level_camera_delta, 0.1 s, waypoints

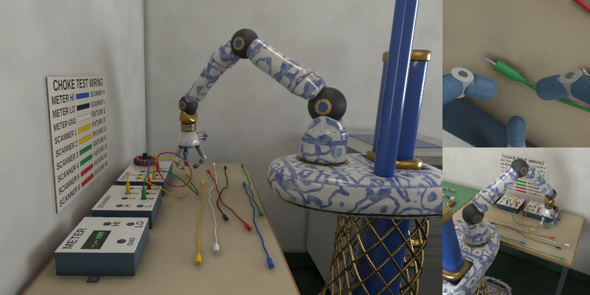R -121 366 1294, 1 100 -1, 29 -1 -96, 38, tips 0 -27 132, 23 14 132, -23 14 133. Base. Camera 1210, 1 21 98, 100 -3 0

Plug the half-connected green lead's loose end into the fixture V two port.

R500501500501501500499t500500500i500500500m499500500 B500500500
